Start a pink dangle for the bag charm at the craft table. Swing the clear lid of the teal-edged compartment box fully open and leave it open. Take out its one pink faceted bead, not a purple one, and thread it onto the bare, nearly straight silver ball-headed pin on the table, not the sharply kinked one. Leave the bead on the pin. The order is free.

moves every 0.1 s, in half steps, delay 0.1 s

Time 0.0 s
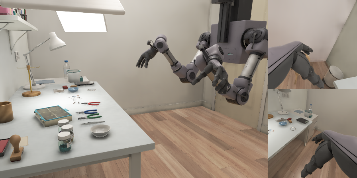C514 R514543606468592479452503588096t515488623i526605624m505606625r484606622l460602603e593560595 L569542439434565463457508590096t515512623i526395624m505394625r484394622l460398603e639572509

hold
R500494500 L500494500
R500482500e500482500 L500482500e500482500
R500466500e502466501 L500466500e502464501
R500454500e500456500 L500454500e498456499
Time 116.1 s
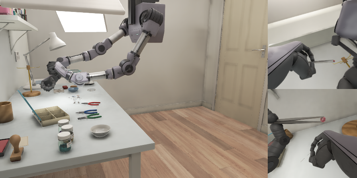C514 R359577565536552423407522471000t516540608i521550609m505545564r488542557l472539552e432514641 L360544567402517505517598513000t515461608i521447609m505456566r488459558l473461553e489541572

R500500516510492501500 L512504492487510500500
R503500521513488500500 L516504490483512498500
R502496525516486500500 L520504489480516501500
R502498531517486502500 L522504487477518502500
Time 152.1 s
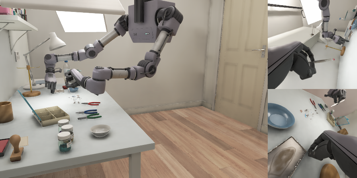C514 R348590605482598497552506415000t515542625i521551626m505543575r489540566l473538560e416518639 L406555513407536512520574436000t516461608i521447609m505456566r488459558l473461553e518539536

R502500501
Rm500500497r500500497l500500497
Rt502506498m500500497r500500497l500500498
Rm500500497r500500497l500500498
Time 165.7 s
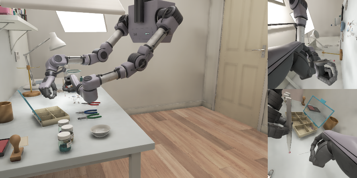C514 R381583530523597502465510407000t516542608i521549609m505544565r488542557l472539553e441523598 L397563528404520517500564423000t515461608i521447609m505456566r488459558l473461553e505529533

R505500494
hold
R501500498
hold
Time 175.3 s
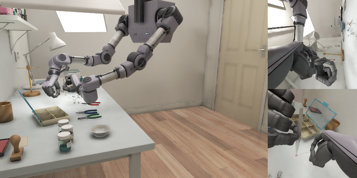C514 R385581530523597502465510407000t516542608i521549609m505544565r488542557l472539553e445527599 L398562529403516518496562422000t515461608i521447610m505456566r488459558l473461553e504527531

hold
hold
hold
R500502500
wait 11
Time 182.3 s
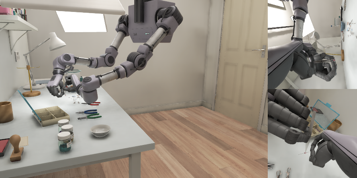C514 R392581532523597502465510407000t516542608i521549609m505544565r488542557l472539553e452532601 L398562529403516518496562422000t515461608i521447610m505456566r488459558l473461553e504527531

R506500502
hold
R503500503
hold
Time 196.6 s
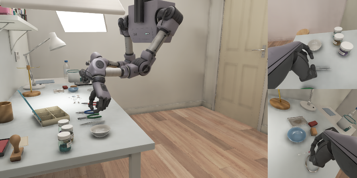C514 R406581630502598478420515559000t516542608i521549608m505544565r488542557l472539553e491547673 L453573463465592485430485570008t515470609i522437610m505457574r489460566l473463559e510536546

L495462493
L498480499
L500494500
hold
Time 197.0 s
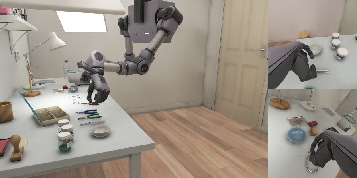C514 R406581630502598478420515559000t516542608i521549608m505544565r488542557l472539553e491547673 L453570462465593485430485570009t515471609i522437610m505457574r489460566l473463559e508535545

hold
B502503502
B507514509
B514528518
B520540526
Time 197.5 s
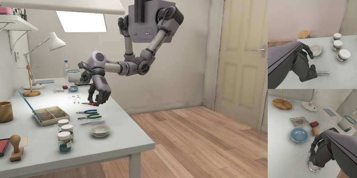C514 R407581617503598478418515556000t516542608i521549608m505544565r488542557l472539553e490547666 L460570451466593484428485567009t515471609i522437610m505457574r489460566l473463559e512535538

B523547531
B524549533
B522545530
B517536523
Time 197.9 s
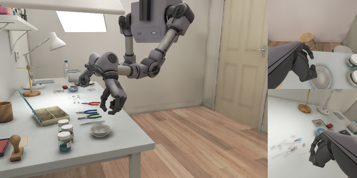C514 R413581586505597478414515548000t516542608i521549608m505544565r488542557l472539553e491547640 L480570425467593481422485561009t515471609i522437610m505457574r489460566l473463559e525535514

B511522514
B504508506
hold
hold
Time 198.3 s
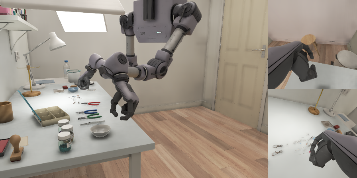C514 R415581578506598479413515546000t516542608i521549608m505544565r488542557l472539553e492547633 L485570419468593480421485559009t515471609i522437610m505457574r489460566l473463559e529535508

hold
hold
hold
hold
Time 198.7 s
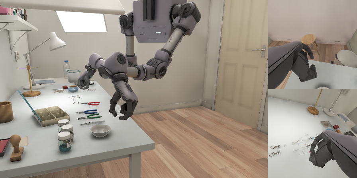C514 R415581578506598479413515546000t516542608i521549608m505544565r488542557l472539553e492547633 L486570419468593480421485559009t515471609i522437610m505457574r489460566l473463559e528535509

hold
hold
R500506500
R500512500503500500500
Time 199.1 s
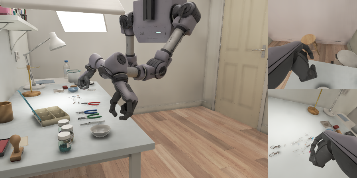C514 R415581578506598479413515546000t516542608i521549608m505544565r488542557l472539553e492547633 L486570419468593480421485559009t515471609i522437610m505457574r489460566l473463559e528535508

R501522498506500502500
R503530497506500502500
R504532495507500501500
R503530497509500502500
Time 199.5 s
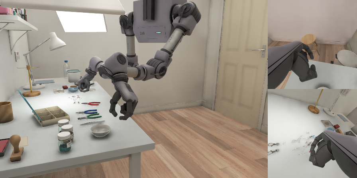C514 R415588578505599484412512547000t516542608i521549608m505544565r488542557l472539553e495548629 L486570419468593480421485559009t515471609i522437610m505457574r489460566l473463559e528535508

R500528497512500505500
R501524498512500505500
R501520498513500503500
R501516498510500504500
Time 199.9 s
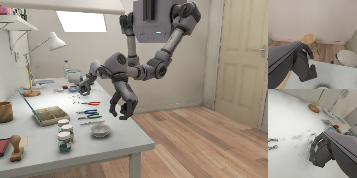C514 R415593578502600492412505548000t516542608i521549608m505544565r488542557l472539553e499549623 L486570419468593480421485559009t515471609i522437610m505457574r489460566l473463559e528535508

R500510497506500502500
R500508500
R499506502
hold
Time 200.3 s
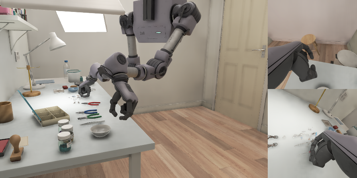C514 R415595578501600495412503548000t516542608i521549608m505544565r488542557l472539553e499549621 L486570419468593480421485559009t515471609i522437610m505457574r489460566l473463559e528535508

R500502500
hold
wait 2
Rt500502499i500498499r500500501
Rt500498500i500503500m500499504r500499504l500499503
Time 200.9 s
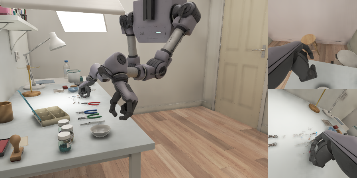C514 R415595577501600495412503548000t516542608i521549609m505544565r488542557l472539553e499549621 L486570419468593480421485559009t515471609i522437610m505457574r489460566l473463559e528535508

Rt500493501i501507501m500500506r500498507l501498506
Rt500492501i501509501m500500506r500498507
Rm500500506r500499505l500499504
Rl500500502
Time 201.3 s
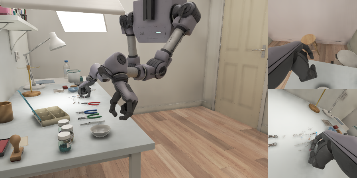C514 R415595577501600495412503548001t516535608i522558609m505544572r489540565l473537559e499549621 L486570419468593480421485559009t515471609i522437610m505457574r489460566l473463559e528535508

hold
hold
hold
hold
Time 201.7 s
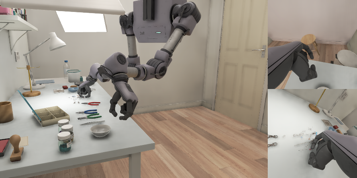C514 R415595577501600495412503548002t516535608i522559609m505544574r489540566l473537560e499549621 L486570419468593480421485559009t515471609i522437610m505457574r489460566l473463559e528535508

hold
hold
hold
hold
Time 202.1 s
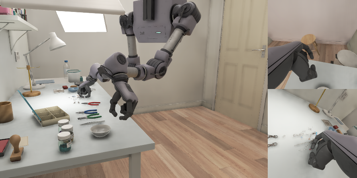C514 R415595577501600495412503548002t516535608i522559609m505544574r489540566l473537560e499549621 L486570419468593480421485559009t515471609i522437610m505457574r489460566l473463559e528535508

hold
hold
hold
hold
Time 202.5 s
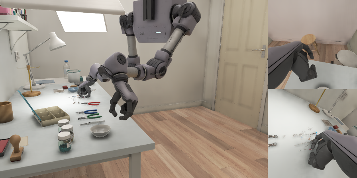C514 R415595577501600495412503548002t516535608i522559609m505544574r489540566l473537560e499549621 L486570419468593480421485559009t515471609i522437610m505457574r489460566l473463559e528535508

hold
hold
R500502500
R497502500
R496500502
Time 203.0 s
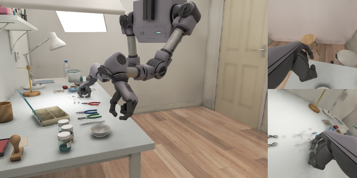C514 R415595578501600495412503548002t516535608i522559609m505544574r489540566l473537560e499549621 L486570419468593480421485559009t515471609i522437610m505457574r489460566l473463559e528535508

R496500502
R496500502
R497498500
R498494499
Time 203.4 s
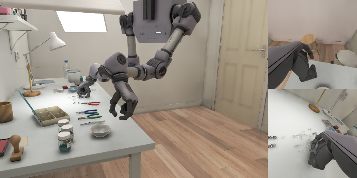C514 R414595578501600495412503548002t516535608i522559609m505544574r489540566l473537560e498549622 L486570419468593480421485559009t515471609i522437610m505457574r489460566l473463559e528535508

R500494500
R500494500
hold
hold
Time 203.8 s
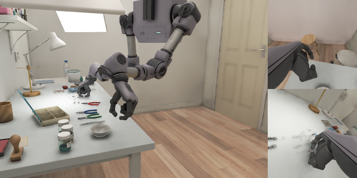C514 R414594578501600495412503548002t516535608i522559609m505544574r489540566l473537560e498549622 L486570419468593480421485559009t515471609i522437610m505457574r489460566l473463559e528535508

hold
R500496500
R500488500t500498500i500501500
R500474503t500496500i500504500
R498462506t500499500i500501500
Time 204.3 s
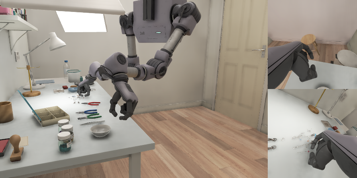C514 R414591578501600495412503548004t516533608i522560609m505544574r489540566l473537560e498549622 L486570419468593480421485559009t515471609i522437610m505457574r489460566l473463559e528535508

R495448512t500497500i500503500
R494436513t500499500i500501500
R494432516t500495500i500505500
R494438513t500493500i501506500
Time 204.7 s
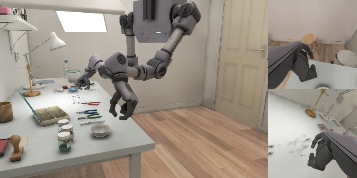C514 R413576581501600495412503548010t515529608i522564609m505544574r489540566l473537560e493549625 L486570419468593480421485559009t515471609i522437610m505457574r489460566l473463559e528535508

R496452510
R498468506
R499484504
R499494502
